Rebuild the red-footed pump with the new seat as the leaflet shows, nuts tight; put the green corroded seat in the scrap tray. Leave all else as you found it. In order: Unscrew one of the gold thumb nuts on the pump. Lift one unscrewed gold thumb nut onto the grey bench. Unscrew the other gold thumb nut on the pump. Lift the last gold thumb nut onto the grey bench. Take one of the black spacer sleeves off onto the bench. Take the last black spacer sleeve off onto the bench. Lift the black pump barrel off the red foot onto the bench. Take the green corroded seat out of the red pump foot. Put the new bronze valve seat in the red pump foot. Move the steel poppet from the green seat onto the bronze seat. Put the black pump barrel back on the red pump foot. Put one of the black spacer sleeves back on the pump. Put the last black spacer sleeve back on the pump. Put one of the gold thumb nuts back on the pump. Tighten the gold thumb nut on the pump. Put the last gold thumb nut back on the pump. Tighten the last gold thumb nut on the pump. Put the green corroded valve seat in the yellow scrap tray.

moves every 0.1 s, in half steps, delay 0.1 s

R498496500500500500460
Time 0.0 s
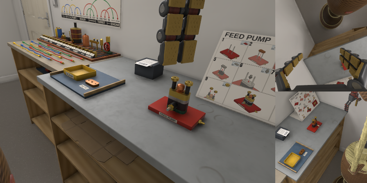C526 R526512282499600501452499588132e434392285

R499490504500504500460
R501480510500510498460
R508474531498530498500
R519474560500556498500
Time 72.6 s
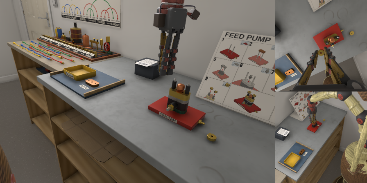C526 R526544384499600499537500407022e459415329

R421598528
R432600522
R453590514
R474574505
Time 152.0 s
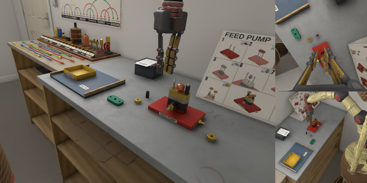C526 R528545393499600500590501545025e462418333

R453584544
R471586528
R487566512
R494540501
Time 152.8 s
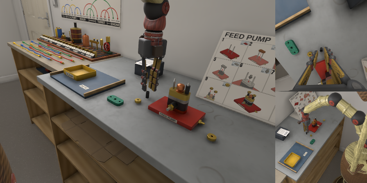C526 R518567401499600500590501544025e463429344

R498520502
R498524500500498500500
R500520498
hold
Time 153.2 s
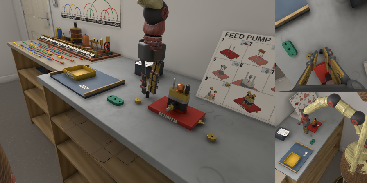C526 R518571402499600500589501545025e464431346

R498500496
hold
R498498498500500500476
Re509502509
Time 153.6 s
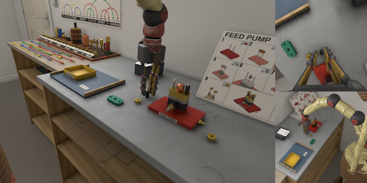C526 R518572402499600500589501545025e464432346

hold
R500496496
hold
hold
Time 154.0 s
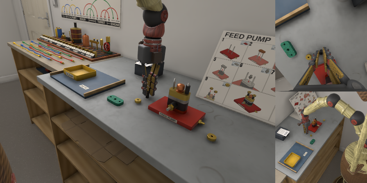C526 R518572402499600500589501545012e464431346

hold
hold
hold
R500496498
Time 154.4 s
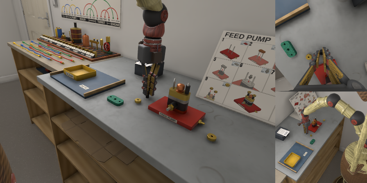C526 R518572402499600500589501545011e464431346

hold
hold
R500484498
R500468496
R505436489500494500500
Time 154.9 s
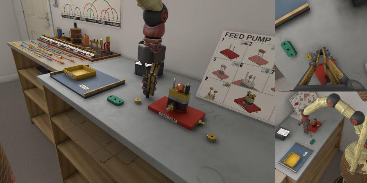C526 R518572402499600500589501545011e464431346

R512412480500484500500
R528396466500468500500
R542398448500452500500
R556406435498440500500
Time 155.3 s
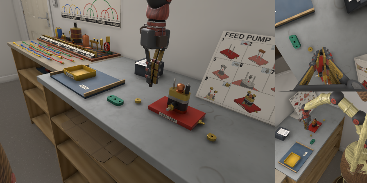C526 R521556399500600500583500556011e461422340

R562416428498432500500
R558438432498434500500
R549458442498444500500
R534484462498464500500
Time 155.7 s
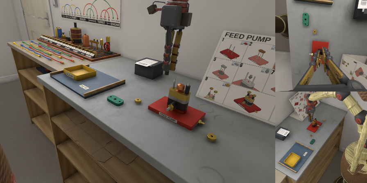C526 R533539385499600501550500587010e462415329

R517504478498480500500
hold
hold
R498496496
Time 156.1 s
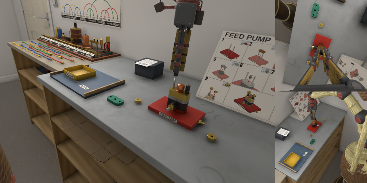C526 R538539380499600500533501594010e464416328

hold
hold
hold
R500500496
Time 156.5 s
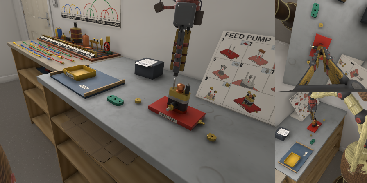C526 R538539380499600500533501594010e464416327

R498504496
R498508496
R498508498
R498508498
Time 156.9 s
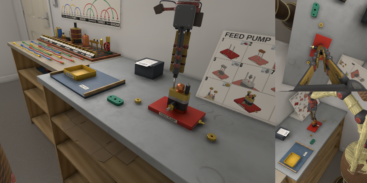C526 R538540380499600500533501594010e464416328

R500506496502500500500
hold
R500498498
hold
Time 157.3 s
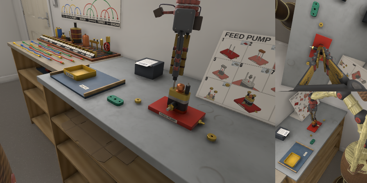C526 R538542380499600500533500594010e465417328

hold
R501502496
R503506496
R498506500
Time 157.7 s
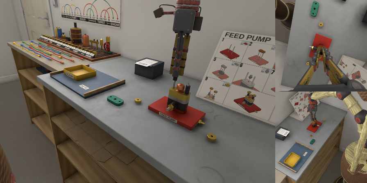C526 R538543380499600500533500594010e465417328

R494500503
R496498497
R497498492
R501498496
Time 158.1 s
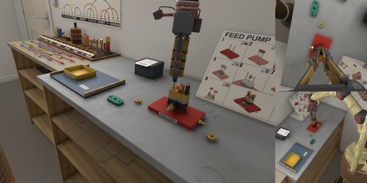C526 R538544380499600500533500594010e465417328

R502498504
R498498502
R492498497
R494502497
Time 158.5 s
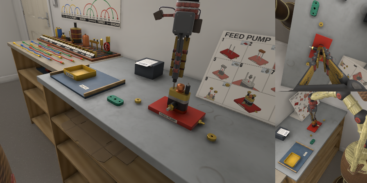C526 R538544380499600500533501594010e466418329

R498504498
R500504498
hold
hold
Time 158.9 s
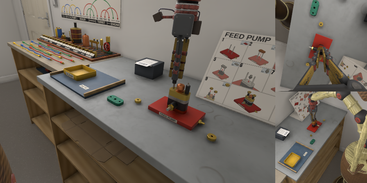C526 R538545380499600500533500594010e466418329

hold
R498506498
R498518498
R500522498
R500518498500500500514
